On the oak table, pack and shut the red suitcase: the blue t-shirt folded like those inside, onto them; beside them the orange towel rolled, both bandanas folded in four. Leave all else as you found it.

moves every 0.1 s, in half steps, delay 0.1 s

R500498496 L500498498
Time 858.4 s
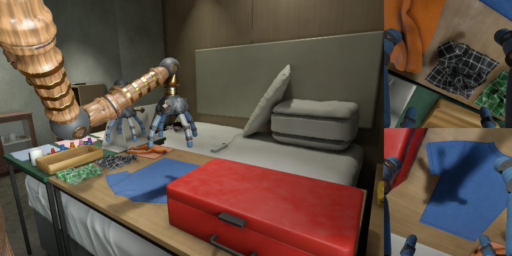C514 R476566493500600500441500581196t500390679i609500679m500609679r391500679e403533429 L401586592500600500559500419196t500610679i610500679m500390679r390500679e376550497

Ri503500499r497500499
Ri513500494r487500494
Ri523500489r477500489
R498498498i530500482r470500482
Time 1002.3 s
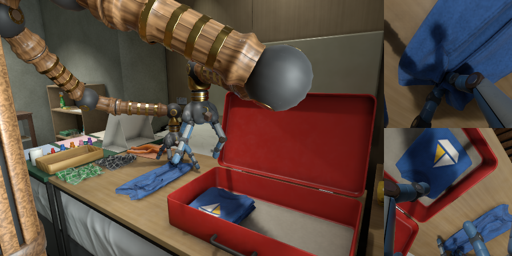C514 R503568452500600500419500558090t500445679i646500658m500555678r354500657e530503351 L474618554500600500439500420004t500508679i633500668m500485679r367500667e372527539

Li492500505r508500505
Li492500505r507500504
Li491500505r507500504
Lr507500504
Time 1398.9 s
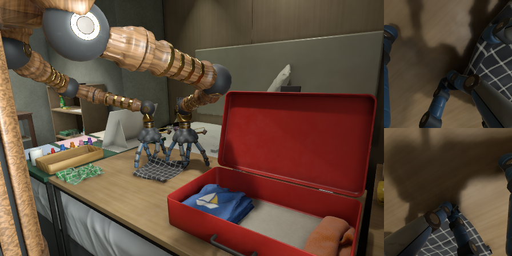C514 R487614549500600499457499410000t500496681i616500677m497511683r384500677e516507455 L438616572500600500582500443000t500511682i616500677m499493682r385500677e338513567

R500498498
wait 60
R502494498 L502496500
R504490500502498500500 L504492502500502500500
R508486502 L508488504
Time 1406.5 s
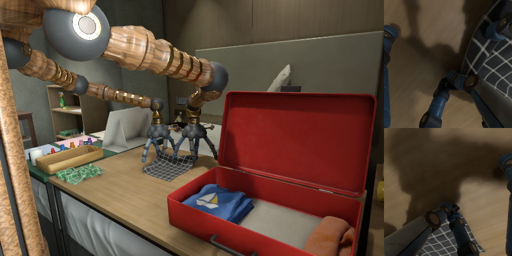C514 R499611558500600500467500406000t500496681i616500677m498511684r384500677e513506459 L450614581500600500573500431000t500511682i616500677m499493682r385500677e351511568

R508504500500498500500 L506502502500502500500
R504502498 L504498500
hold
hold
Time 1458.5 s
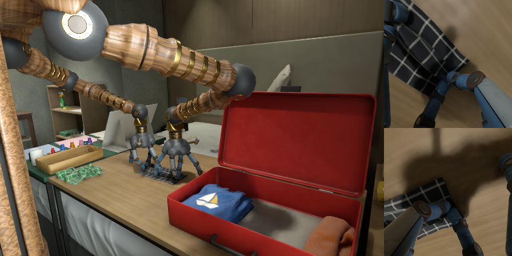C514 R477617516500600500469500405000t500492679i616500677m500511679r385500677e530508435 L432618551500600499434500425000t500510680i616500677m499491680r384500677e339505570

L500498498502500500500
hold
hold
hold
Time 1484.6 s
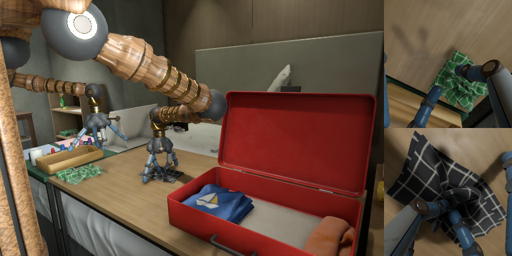C514 R456619534500600501418500558000t500490679i619500676m501510679r384500677e511528448 L376589554500600500563500422040t500530679i640500663m500470678r354500657e275497547

Ri499500500
Ri498500500
Ri497500501
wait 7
R500494498
R500490498
R500480498
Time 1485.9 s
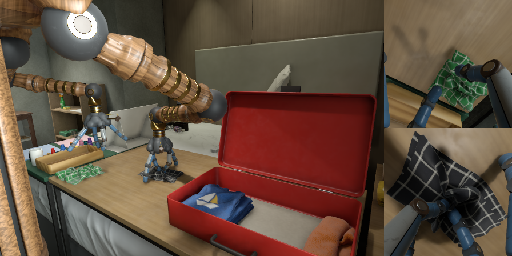C514 R456618534500600500418500558000t500490679i616500677m501509679r384500677e511527448 L376589554500600500563500422040t500530679i640500663m500470678r354500657e275497547

R498470496
R498464496
R500460498
R502458498498500500500
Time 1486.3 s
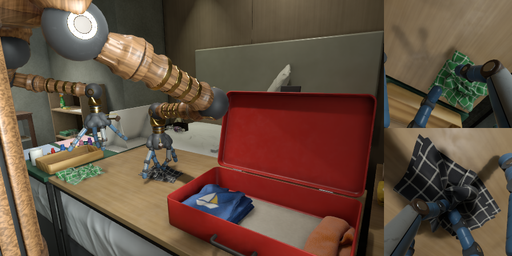C514 R456612534500600501418500558000t500490679i616500677m501509679r384500677e513525448 L376589554500600500563500422040t500530679i640500663m500470678r354500657e275497547

R500460498
R498460498e506478510
R500458496e508476508
R500458494e506480506
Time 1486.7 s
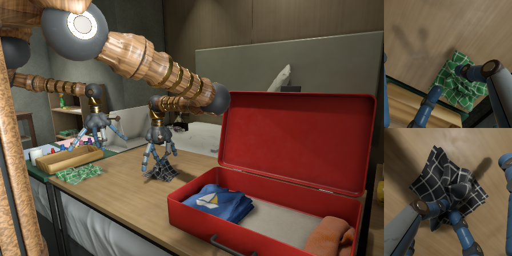C514 R455603534500600500418500558000t500490679i616500677m501509679r384500677e515520449 L376589554500600500563500422040t500530679i640500663m500470678r354500657e275497547

R500460494
R502460494
R504460492
R502460492
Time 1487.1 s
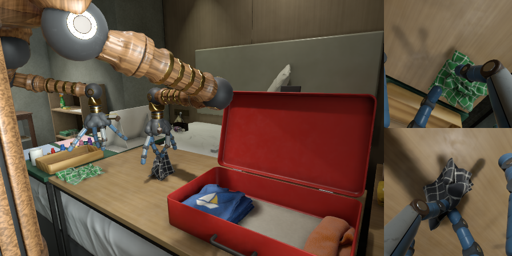C514 R456595533500600500418500558000t500490679i616500677m501510679r384500677e517517449 L376589554500600500563500422040t500530679i640500663m500470678r354500657e275497547

R502462490
R502462490
R504460490e508476504
R504464490
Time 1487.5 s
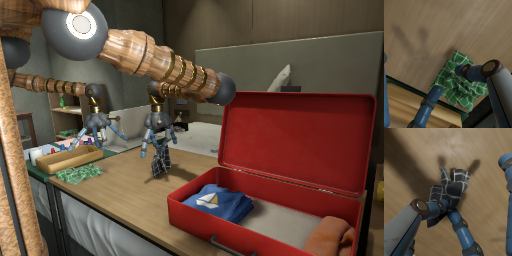C514 R456586532500600500418500558000t500490679i616500677m501510679r384500677e519513448 L376589554500600500563500422040t500530679i640500663m500470678r354500657e275497547

R504470490
R502476490
R502482492
R500490496
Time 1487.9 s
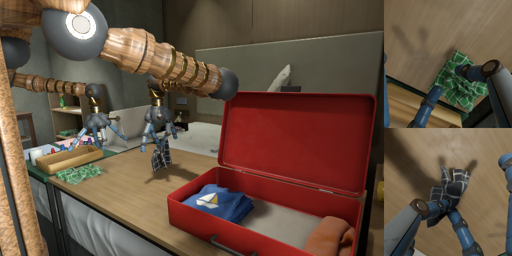C514 R457580530500600500418500558000t500490679i616500677m501510679r384500677e521510448 L376589554500600500563500422040t500530679i640500663m500470678r354500657e275497547

hold
hold
hold
hold
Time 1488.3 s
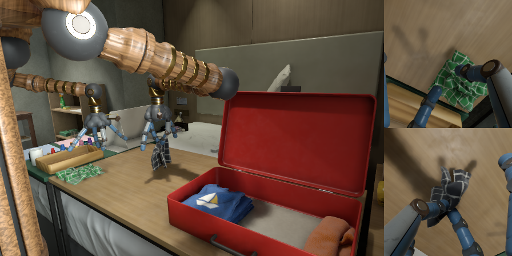C514 R457580530500600500418500558000t500490679i616500677m501510679r384500677e521510448 L376589554500600500563500422040t500530679i640500663m500470678r354500657e275497547

hold
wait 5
R504494490500502500500
R509488480500504500500
R513478471502508500500
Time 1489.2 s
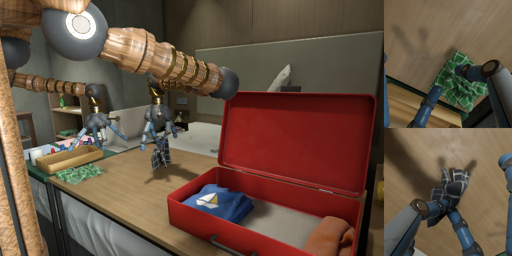C514 R458579529500600499419500559000t500490679i616500677m501510679r384500677e522510446 L376589554500600500563500422040t500530679i640500663m500470678r354500657e275497547

R518472461500512500500
R524468453500516500500
R526468449500516500500m499473482e528490461
R526468447500516500500e528488459
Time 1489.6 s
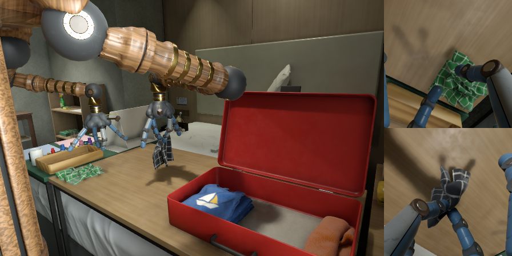C514 R462573521500600501425500566000t500490679i616500677m501510679r384500677e528509438 L376589554500600500563500422040t500530679i640500663m500470678r354500657e275497547

R528470447498516500500
R529472445498518500500
R529474443498518500500
R531478443498518500500
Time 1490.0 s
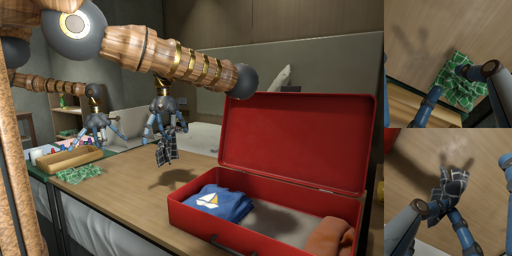C514 R468567509500600501435500576000t500490679i616500677m501509679r384500677e534508427 L376589554500600500563500422040t500530679i640500663m500470678r354500657e275497547

R531484443498518500500e528474451
R531488441500518500500e532454447
R531488439500520500500e529470439
R531488439498520502500e519492441
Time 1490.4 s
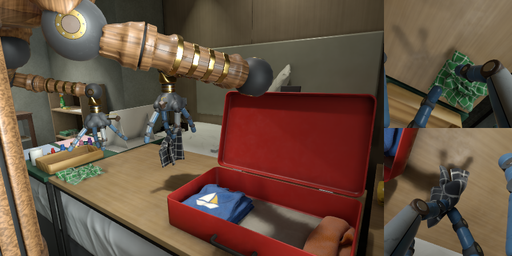C514 R475563497501600501446500584000t500490679i616500677m501509679r384500677e540503414 L376589554500600500563500422040t500530679i640500663m500470678r354500657e275497547

R531490441498520502500e515502439
R531490441498520500500
R531492439498520500500
R531492439500520500500
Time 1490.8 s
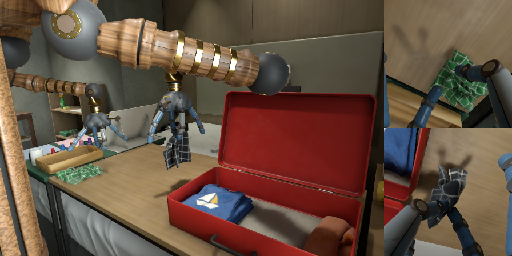C514 R482561485500600500460500592000t500490679i616500677m501509679r384500677e543503399 L376589554500600500563500422040t500530679i640500663m500470678r354500657e275497547

R531492439500520500500e509492430
R531494441498520500500e515458435
R533494441498520500500e513454431
R533494441498520500500r500500499e505476428
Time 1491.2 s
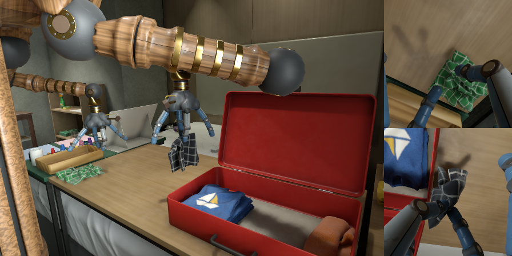C514 R489560472501600500474500597000t500490679i616500677m502509679r384500677e546497383 L376589554500600500563500422040t500530679i640500663m500470678r354500657e275497547

R533496441500520500500
R535496442500520500500
R537496442498520500500
R537498444498520500500
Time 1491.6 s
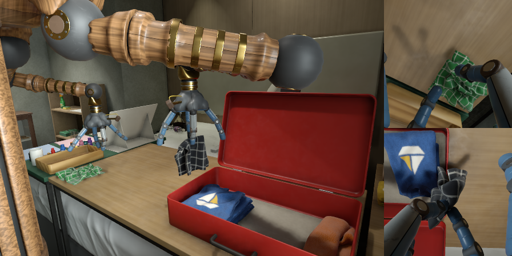C514 R497559459500600500490500599000t500490679i616500677m502509679r384500677e545497365 L376589554500600500563500422040t500530679i640500663m500470678r354500657e275497547

R534500450500518500500
R519500469500512500500
R505498488
hold
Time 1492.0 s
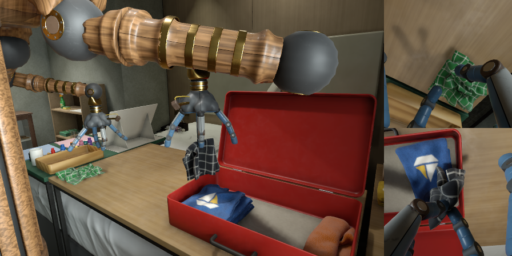C514 R502559451500600501501499600000t500490679i616500677m502509679r384500676e542498355 L376589553500600500563500422040t500530679i640500663m500470678r354500657e275497547

hold
hold
hold
hold
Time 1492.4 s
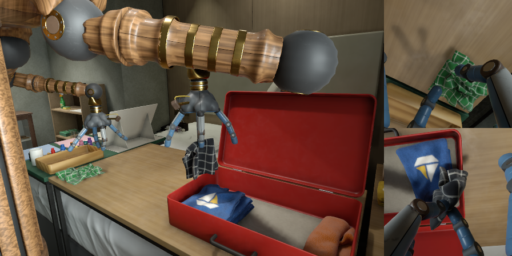C514 R502559451500600500501500600000t500490679i616500677m502509679r384500676e542497355 L376589554500600500563500422040t500530679i640500663m500470678r354500657e275497547

R517500475500508500500e493492468
R534502454500516500500
R539502442500518500500
R537502442500518500500
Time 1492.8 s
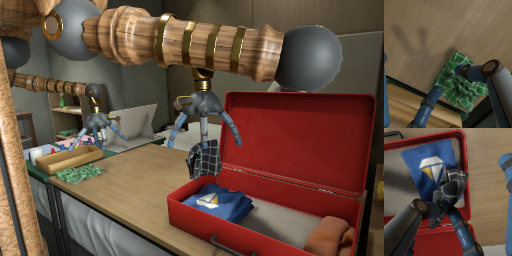C514 R507559445500600500509500600000t500490679i616500677m502509679r384500676e539496344 L376589554500600500563500422040t500530679i640500663m500470678r354500657e275497547

R539502446500520500500
R538502448500520500500
R537504446500518500500
R537506446498518500500
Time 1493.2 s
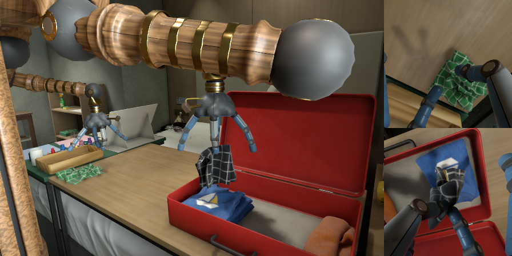C514 R516560433500600500523500597000t500490679i616500677m502509679r384500676e531497328 L376589554500600500563500422040t500530679i640500663m500470678r354500657e275497547

R537506446498520500500e468494447
R537506446500520498500e465492444
R537506446500520498500
R537506446500520500500
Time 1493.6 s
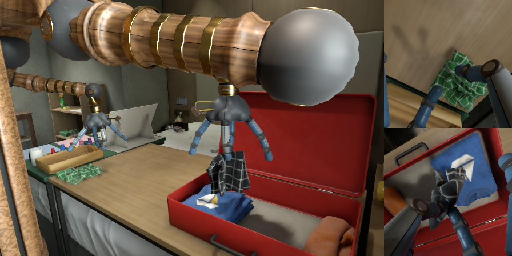C514 R524562421500600500537500593000t500490679i616500677m502509679r384500676e523497316 L377589554500600500563500422040t500530679i640500663m500470678r354500657e275497547

R536508448498520500500
R536510448498518500500
R536514448500516498500
R536516448500512498500
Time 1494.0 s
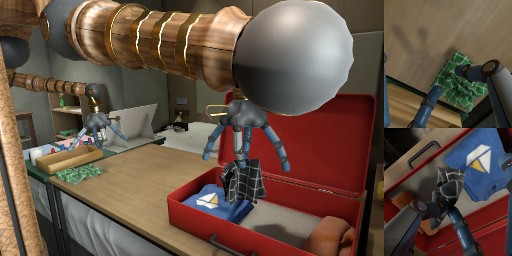C514 R533564410500600500550500587000t500490679i616500677m502509679r384500676e514498306 L377589554500600500563500422040t500530679i640500663m500470678r354500657e275497547

R536520450500510500500
R534526454500508500500e471502473
R532534457498508498500
R530540463498508498500
